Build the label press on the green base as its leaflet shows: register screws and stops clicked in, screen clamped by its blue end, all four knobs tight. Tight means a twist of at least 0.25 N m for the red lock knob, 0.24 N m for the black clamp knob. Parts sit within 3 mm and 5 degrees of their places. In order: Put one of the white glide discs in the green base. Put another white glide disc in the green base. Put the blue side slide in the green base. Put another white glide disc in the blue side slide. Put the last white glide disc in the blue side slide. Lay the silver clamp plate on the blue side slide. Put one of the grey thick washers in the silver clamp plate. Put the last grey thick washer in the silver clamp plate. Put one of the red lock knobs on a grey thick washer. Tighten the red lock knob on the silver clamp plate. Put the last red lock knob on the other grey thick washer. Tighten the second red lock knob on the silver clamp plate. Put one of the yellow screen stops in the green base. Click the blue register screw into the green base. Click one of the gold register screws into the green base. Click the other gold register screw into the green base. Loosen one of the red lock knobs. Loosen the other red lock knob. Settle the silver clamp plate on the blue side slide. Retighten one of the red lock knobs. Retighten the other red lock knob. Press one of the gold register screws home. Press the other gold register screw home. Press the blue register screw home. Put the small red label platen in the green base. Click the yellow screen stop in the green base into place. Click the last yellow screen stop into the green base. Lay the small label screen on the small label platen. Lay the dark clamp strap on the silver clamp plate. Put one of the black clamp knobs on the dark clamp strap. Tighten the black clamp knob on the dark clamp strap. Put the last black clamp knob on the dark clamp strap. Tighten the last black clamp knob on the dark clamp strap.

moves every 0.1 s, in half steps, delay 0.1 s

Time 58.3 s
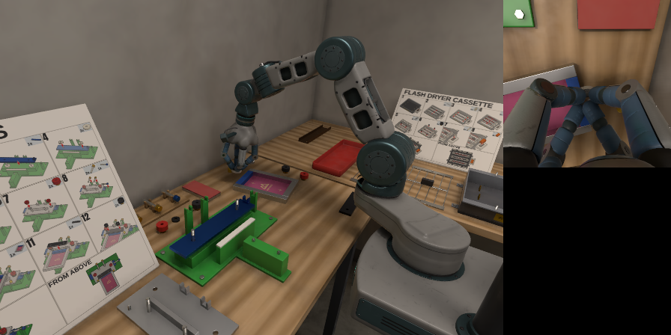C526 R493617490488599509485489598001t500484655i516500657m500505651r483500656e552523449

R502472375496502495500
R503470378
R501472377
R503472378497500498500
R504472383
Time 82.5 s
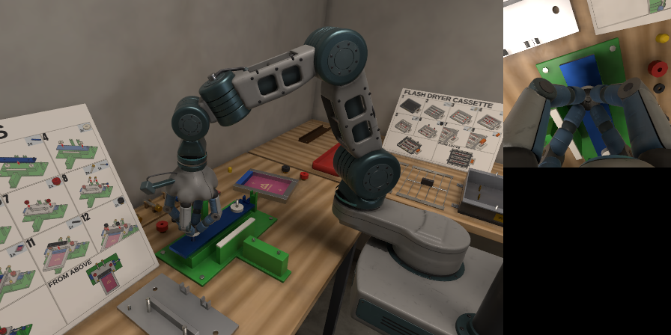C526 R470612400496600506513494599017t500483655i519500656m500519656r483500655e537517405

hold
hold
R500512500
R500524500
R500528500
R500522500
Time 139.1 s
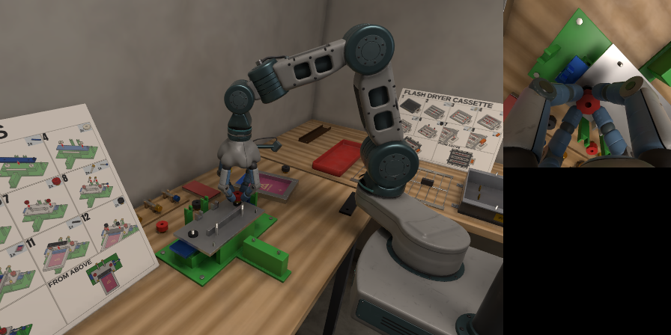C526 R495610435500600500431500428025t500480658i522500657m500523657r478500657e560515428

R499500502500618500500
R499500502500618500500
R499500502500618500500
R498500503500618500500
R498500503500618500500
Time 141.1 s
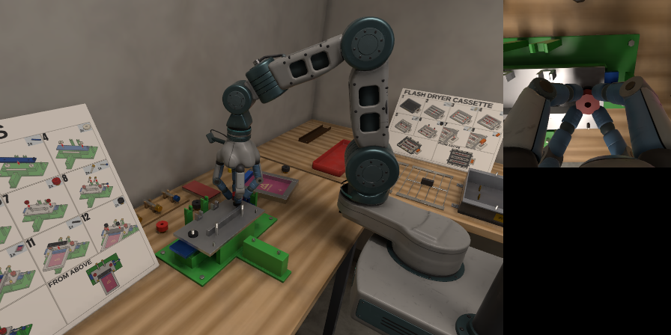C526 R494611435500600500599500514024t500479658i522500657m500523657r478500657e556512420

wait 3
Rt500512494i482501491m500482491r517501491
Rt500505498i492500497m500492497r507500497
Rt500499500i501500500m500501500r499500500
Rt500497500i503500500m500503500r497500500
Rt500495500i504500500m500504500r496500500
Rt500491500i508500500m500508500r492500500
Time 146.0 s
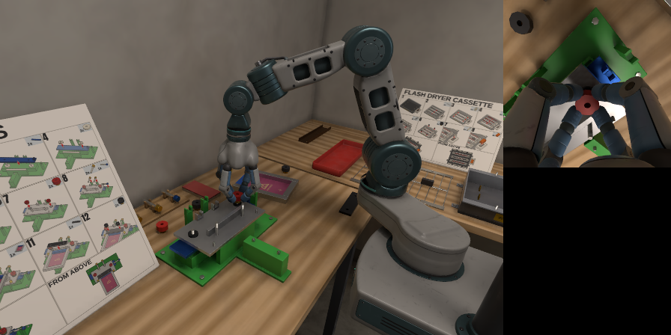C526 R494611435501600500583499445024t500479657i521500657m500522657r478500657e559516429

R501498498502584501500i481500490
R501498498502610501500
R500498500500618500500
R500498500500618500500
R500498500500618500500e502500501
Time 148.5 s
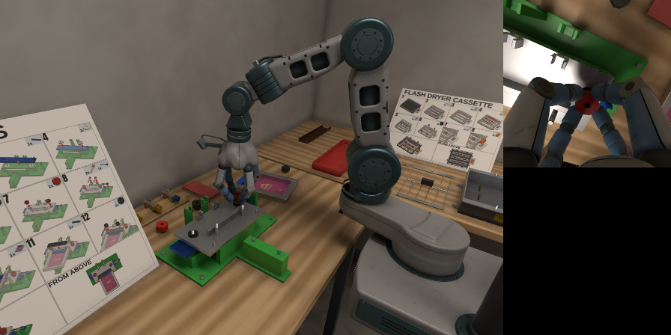C526 R494611435500600500589500546024t500479657i521500657m500522657r478500657e557512422

R502498501500580500500
hold
R503498499500506500500
hold
hold
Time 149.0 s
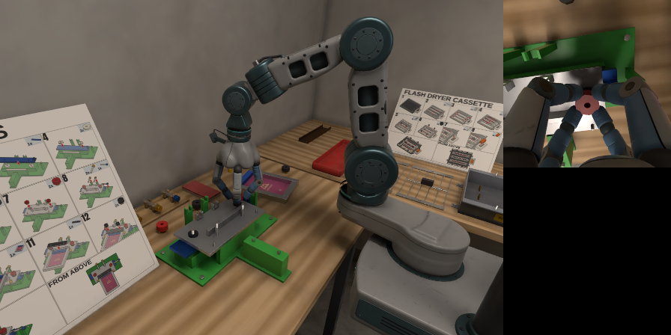C526 R494611435500600500600500501024t500479657i521500657m500522657r478500657e556512420

Rt500512494i483500491m500482491r518500491
Rt500505498i493500497m500492497r508500497
Rt500499500i501500500m500501500r499500500
Rt500497500i503500500m500503500r497500500
Rt500496500i504500500m500505500r496500500
Rt500492500i507500500m500507500r493500500
R500500500m500505500r495500500
Rt500496500
R500500500500496500500i501500500
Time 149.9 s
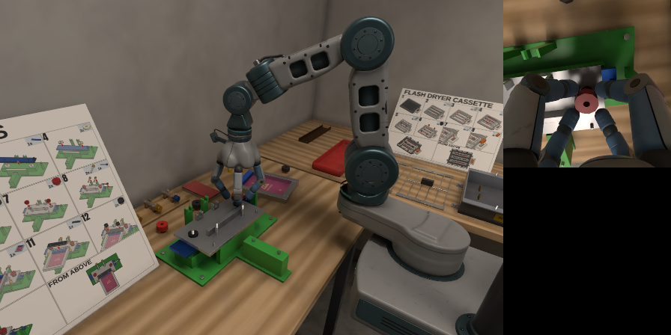C526 R495611435500600500600500502040t500470658i529500657m500529657r471500658e556512420

R500500500500460500500t500501500
R500498500500416500500
R500500500500390500500
R500500500500382500500
R500500500500382500500
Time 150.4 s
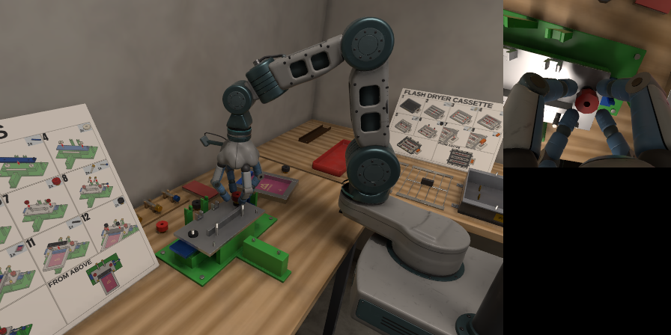C526 R494611435500600500586500551041t500470658i530500657m500530657r471500657e557512421

R500500500499382502500
R500500500499382502500
R500500500500382500500
R500500500500384500500
R500500500500384500500
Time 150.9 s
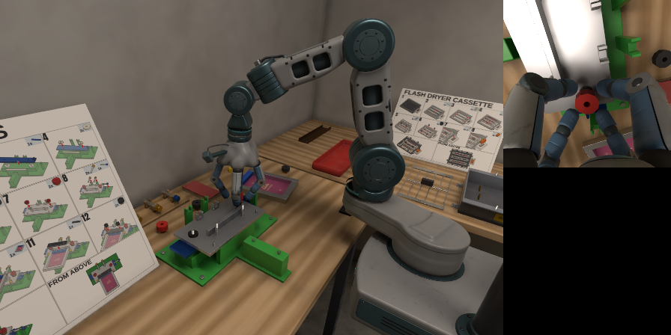C526 R494611435500600500494500600041t500470658i530500657m500530657r470500657e558512424

R503500499500382500500t500499500
R501500498500382500500e506506513
R500500500500382500500t500499500
R501500503500382500500
R500500500500384500500
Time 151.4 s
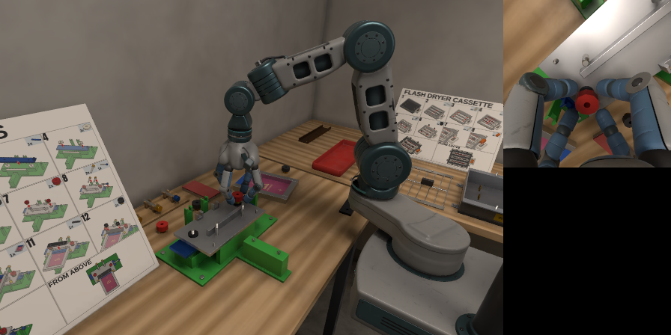C526 R495611435500600500409500541041t500470658i530500657m500530657r470500657e559514426

R498500499500384500500
R500498500500382500500
R500500500500382500500
R500500500500382500500
R500500500500382500500
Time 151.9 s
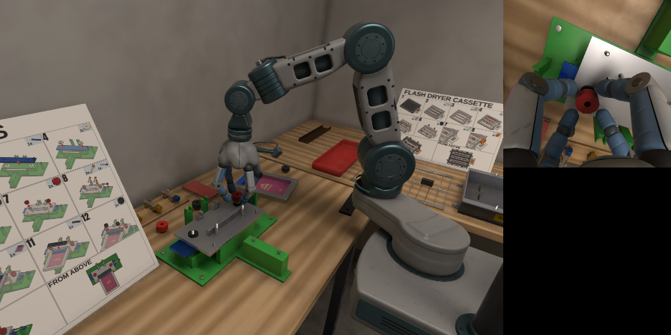C526 R494611435500600500422499438041t500470658i529500657m500530657r470500657e559514428

R500500500500384500500
R501500498500384500500
R500500500500382500500
R500500500500382500500
R500500500500382500500
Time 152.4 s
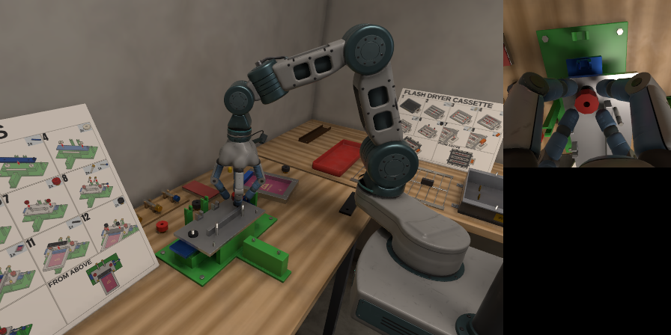C526 R494611435500600499519499402041t500470658i529500657m500530657r470500657e559515429

R500502500500386500500t500504500i497500500m500497500r503500500
R502502501502422501500t500505500i496500500m500496500r505500500
R500500500502468501500t500505500i496500500m500496500
Rt500505500i496500500m500496500r505500500
Rt500505500i496500500m500496500r505500500
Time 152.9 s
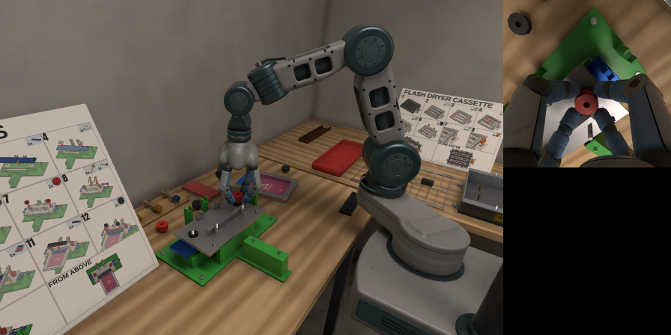C526 R495611435500600500583500444033t500474658i526500657m500526657r474500657e560516429

Rt500506500i496500500m500496500r505500500
Rt500500499i495500500m500496500r501500500
Rt500503498i497500499m500497499r504500498
Rt500509496i489500495m500489495r512500494
Rt500512495i485500492m500486493r516500492
R500500500500502500500i486500493
R500498500499538502500
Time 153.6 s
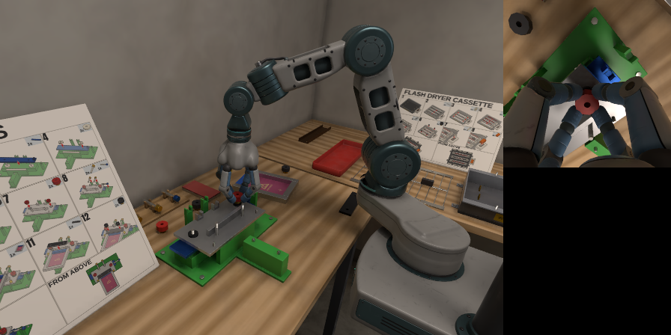C526 R494611435500600501583500444025t500479657i522500657m500522657r478500657e559516429

R500498500499586502500
R500498500500612500500t500511495i486500493m500486493r516500493e501502503
R500498500500618500500t500512494i483500491m500484491r518500491
R500498500500618500500t500514493i481500490m500482490r520500490
R500498500500618500500i480500490m500481490r521500489
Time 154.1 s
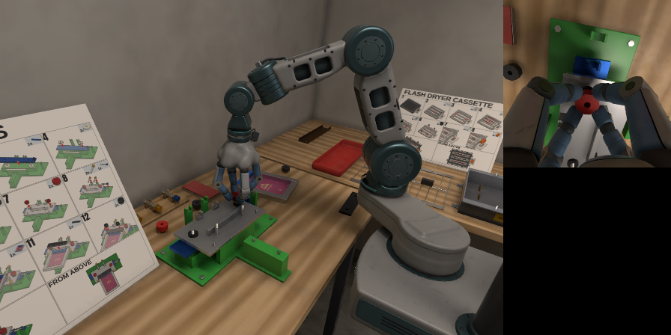C526 R494611435500600500524500403024t500479657i522500657m500522657r478500657e560516429

R500498500500618500500
R500498500500618500500
R500498500500618500500
R500498500500618500500
R500498500500618500500
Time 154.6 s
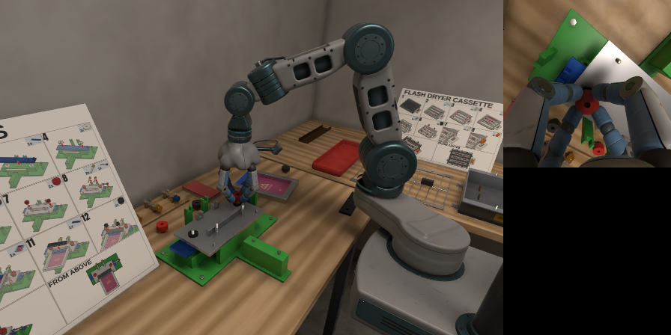C526 R495611435500600500425500434024t500479657i521500657m500522657r479500657e559514428

R500498500500618500500
R500498500500618500500
R500498500500618500500
R500498500500618500500
R500498500500618500500e501500498
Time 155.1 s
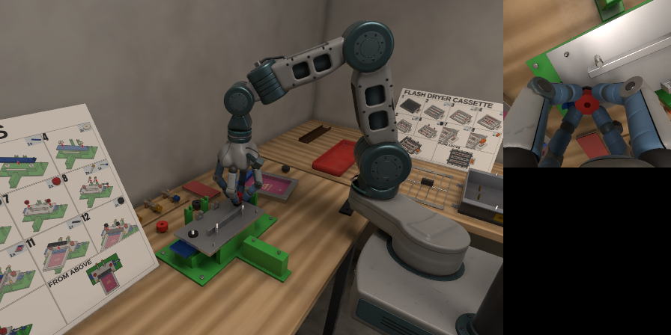C526 R495611435500600500407500537024t500479657i521500657m500522657r479500657e558513426

R500498500500618500500
R500498500500618500500
R500498500500618500500
R500498500502618501500
R500498500502618501500
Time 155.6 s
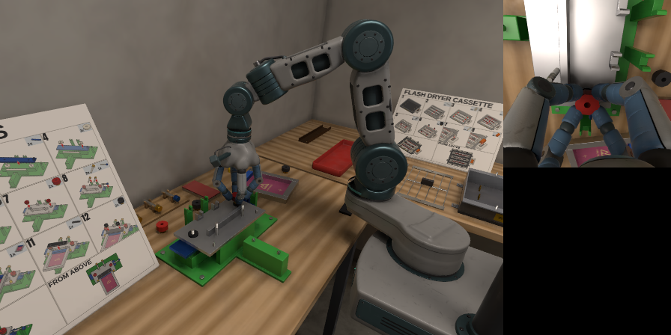C526 R494611435500600500490500599024t500479657i521500657m500522657r479500657e558513425

R500498500500618500500
R502498501500618500500
R502498501500618500500
R500498500500618500500e497498493
R500498500501616498500
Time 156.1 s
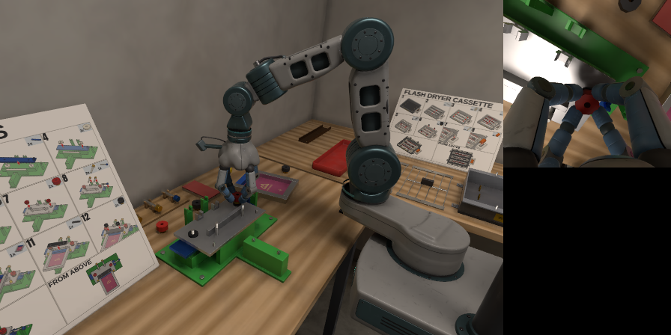C526 R494611435500600500583500555024t500479657i521500657m500522657r479500657e557512421

R500498500501578498500
R500498500500532500500
hold
R502498501500500500500
Rt500511495i483499491m499483492r518499491
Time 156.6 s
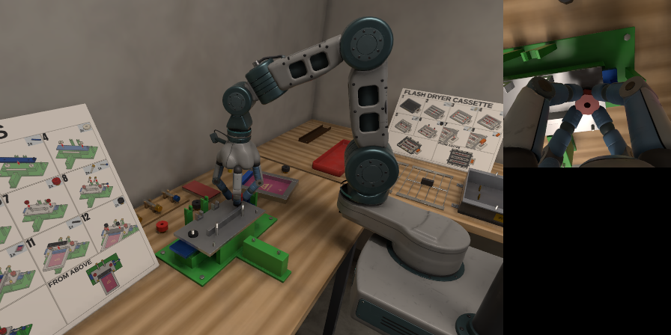C526 R494611435500600500600500501024t500479657i521500657m500522657r479500657e556512420

Rt500505498i493500497m500493497r508500497
Rt500499500i501500500m500501500r499500500
Rt500497500i503500500m500503500r497500500
Rt500496500i504500500m500505500r496500500
R500500500t500493500i507500500m500507500r493500500
Ri505500500m500504500
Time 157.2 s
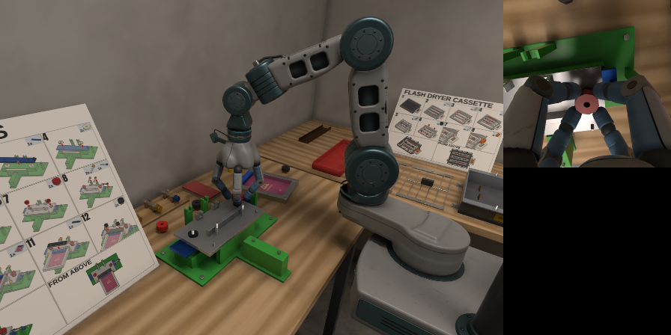C526 R495611435500600500600500501031t500475657i524500657m500525657r475500657e556512420

Rm500502500r497500500
R501500498500496500500t500499500r499500500
R501498498500460500500i501500500m500501500
R500496500500416500500
R502498501500390500500
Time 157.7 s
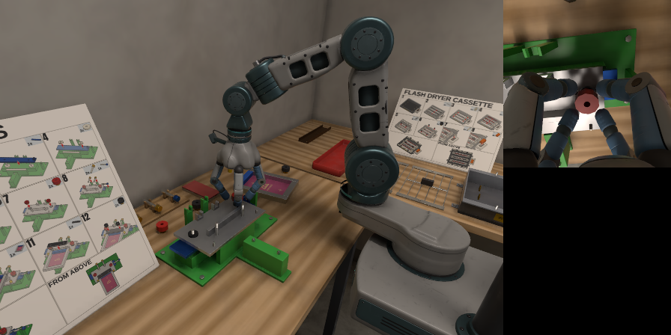C526 R494611435500600500599500512040t500470657i529500657m500529657r471500657e556512420

R502500501500382500500
R500500500500382500500
R500500500500382500500
R500500500500382500500
R500500500498382499500
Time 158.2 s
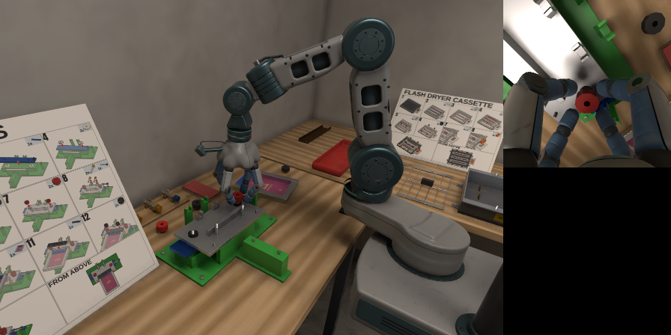C526 R495611435500600501538499593041t500470657i530500657m500530657r470500657e557512423

R500500500498382499500
R500500500499382502500e506506516
R503500499500382500500
R502500501500384500500
R498500499500384500500
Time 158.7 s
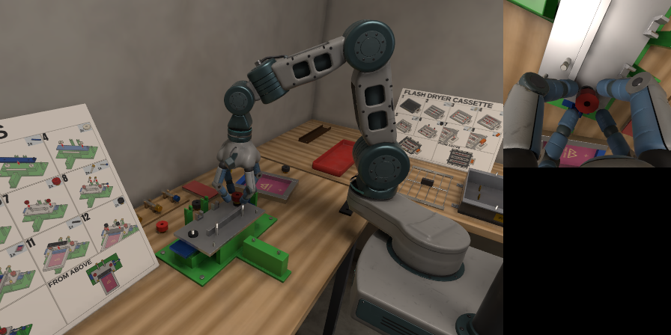C526 R495611435500600500435500576040t500471657i530500657m500530657r470500657e558513426

R498500499500382500500
R500500500500382500500
R500500500498382499500
R499500502500382500500
R502500501500382500500
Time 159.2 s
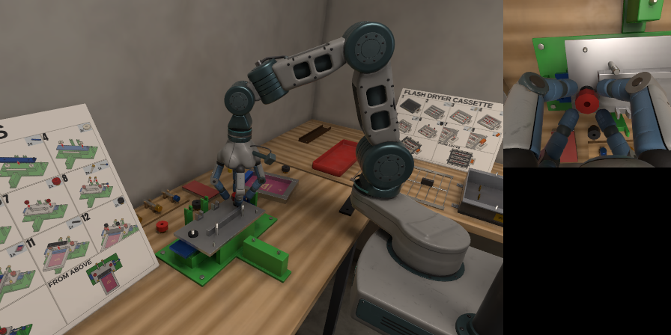C526 R494611435500600500403500477041t500470657i529500657m500530657r470500657e559514427

R502500501500384500500
R500500500500384500500
R500500500500382500500
R501500498500382500500
R500500500500382500500
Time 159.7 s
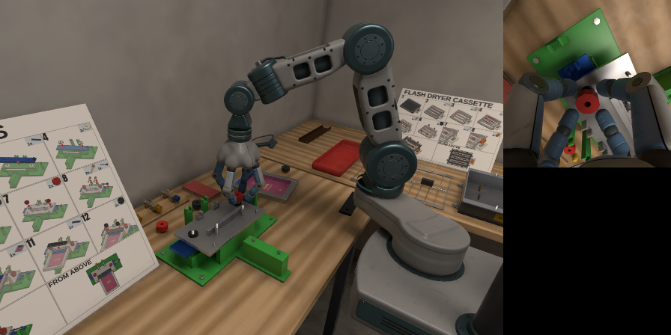C526 R495611435500600500475500403041t500470657i530500657m500530657r470500657e559515428

R500500500500382500500
R500500500500382500500m500501501
R500502500499386502500t500503500i497500500m500498501r504500500
R500502500500422500500t500505500i496500500m500496500r505500500
R500500500500468500500t500505500m500495500r505500500
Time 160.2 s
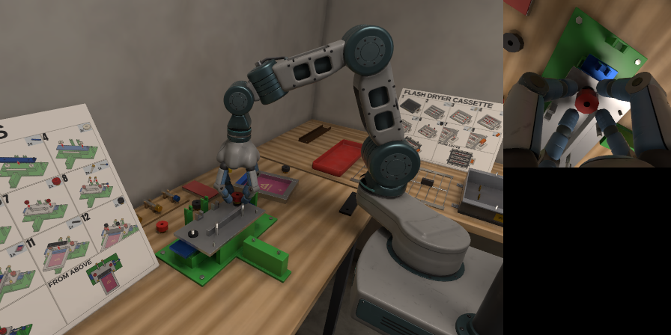C526 R495611435500600500574499433040t500471657i529500657m500530657r471500658e559516429

Rt500505500i496500500m500495500r505500500
R500500500t500505500i496500500m500495500r505500500
Rt500501500i496500500m500495500r502500500
Rt500499500i496500501m500499500r500500499
Rt500505498i495500498m500494497r507500497
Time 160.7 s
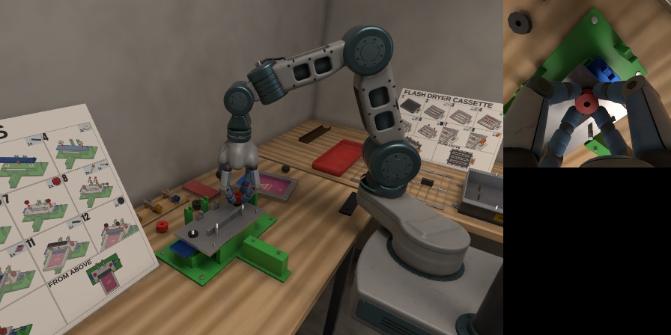C526 R495611435500600500583499444029t500476658i524500658m500523658r476500658e559516429

Rt500511495i488500494m500487493r516500493
Rt500513495i485500492m500484492r519500492
R500500500500502500500r517500492
R500500500502538501500t500512495i484500492m500483492r519500491e503504502
R500500500502586501500i485500492r518500491
R502500501500612500500t500511495i486500493m500485493r516500492
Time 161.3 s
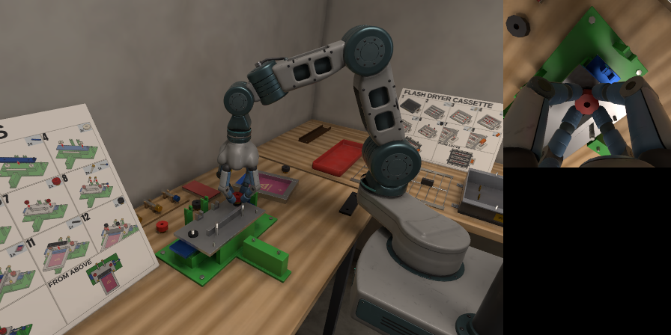C526 R494611435500600500576500435025t500478657i522500657m500522657r478500657e560516429

R500500500500618500500t500512494i484500492m500483492r518500491
R500500500500618500500t500513494i482500491m500481491r520500490
R500500500500618500500t500514493i481500490m500480490r521500489
R500500500500618500500
R500500500500618500500
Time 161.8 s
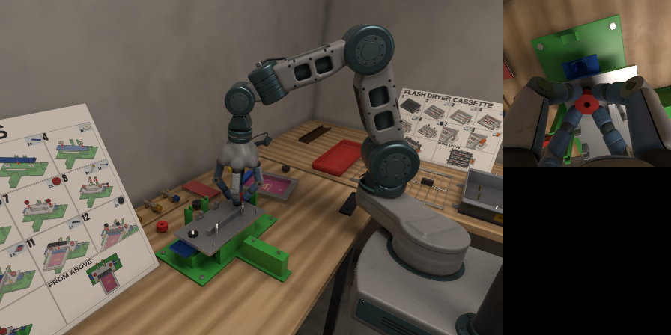C526 R494611435500600500480500402025t500478657i522500657m500522657r478500657e559515428

R500500500498618499500
R500500500498618499500
R500500500501618498500
R500500500501618498500
R500500500500618500500e500500500
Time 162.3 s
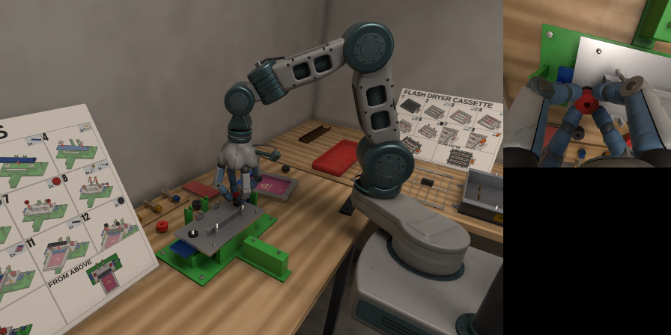C526 R494612435500600500404500473025t500478657i522500657m500522657r478500657e559514427

R502500501500618500500
R502500501500618500500
R500500500500618500500
R500500500500618500500
R500500500500618500500
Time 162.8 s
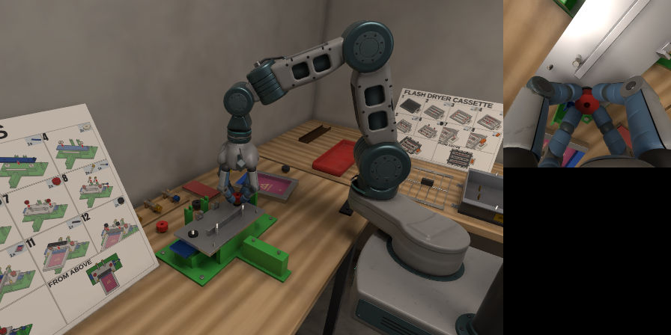C526 R494612435500600500431500573025t500478657i522500657m500522657r478500657e558513426

R500500500500618500500
R502500501500618500500
R500500500500618500500
R500500500500618500500e499498494
R500500500502618501500
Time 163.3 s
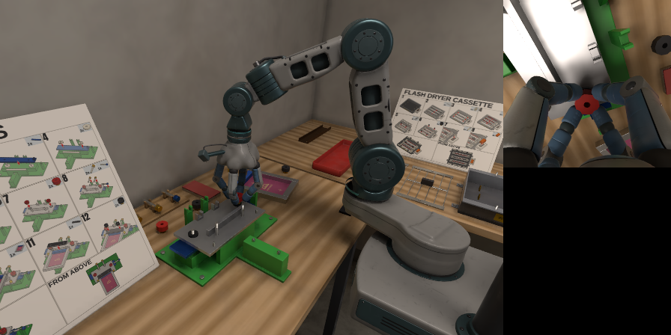C526 R494612435500600500533500594025t500478657i522500657m500522657r478500657e557512423

R500500500502618501500
R500500500500618500500
R500500500500614500500
R500500500500578500500
R500500500500532500500
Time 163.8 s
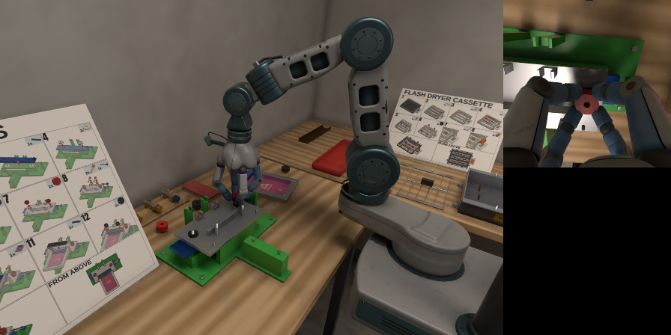C526 R494612435500600500599500515024t500478657i522500657m500522657r478500657e556512420

Rt500512495i482499491m499482491r519499491
Rt500509496i487499493m499486493r515499493
Rt500508497i489499495m499488495r513499495
Rt500504499i495500498m500495498r505500498
Rt500499500i501500500m500501500r499500500
R500500500t500498500i502500500m500503500r498500500
Rt500496500i504500500m500504500r496500500
Rt500494500i506500500m500506500r494500500
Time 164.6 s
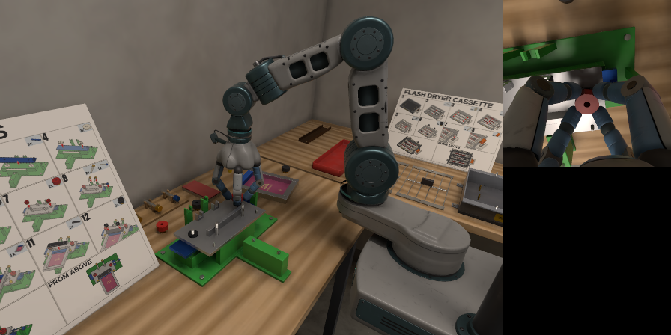C526 R494612435500600500600500501029t500476658i524500657m500524657r476500658e556512420

hold
hold
R500500500500498500500
R500498500500462500500
R502494501500416500500
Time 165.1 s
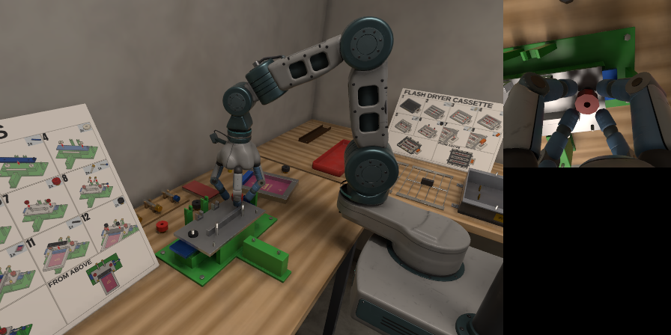C526 R494612435500600500600500502040t500470658i530500657m500530657r470500658e556512420

R503496499500388500500r499500500
R500498500500382500500e508504517
R500500500500382500500
R502500501500382500500
R500500500500382500500
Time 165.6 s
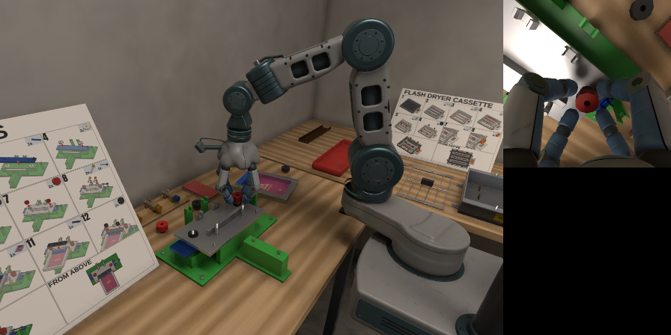C526 R494611435500600500557500582041t500470658i530500657m500530657r470500657e557512423

R498500499500382500500
R500500500498382499500
R502500501498382499500
R500500500500382500500
R500500500500384500500
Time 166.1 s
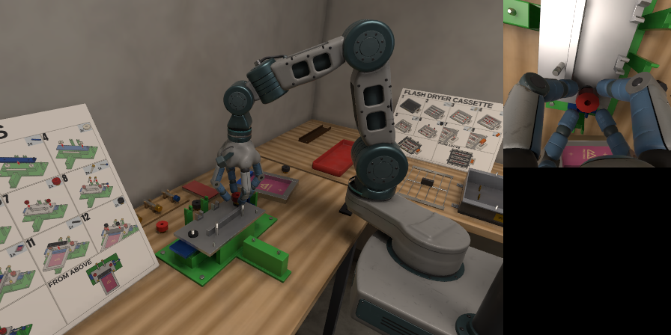C526 R495611435500600500453500588040t500471657i530500657m500530657r470500657e558513425

R500500500500384500500
R500500500498382499500
R500500500500382500500
R500500500500382500500
R500500500500382500500
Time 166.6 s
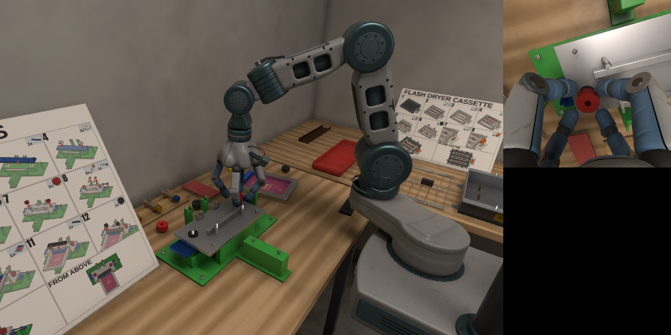C526 R495611435500600500400500499041t500470657i530500657m500530657r470500657e559514427

R500500500498382499500
R500500500500384500500
R500500500500384500500
R500500500500382500500
R500500500500382500500
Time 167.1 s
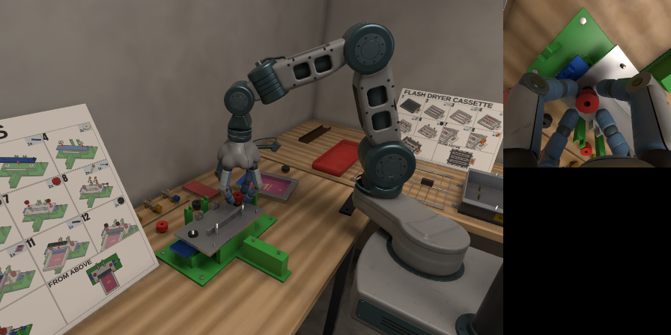C526 R495611435500600500454500411041t500470657i530500657m500530657r470500657e559515428

R501500498500382500500e506510509
R500500500500382500500
R502502501500382500500
R500504500499386502500t500504500i498500500m500498500r503500500
R500504500499422502500t500505500i496500500m500496500r505500500
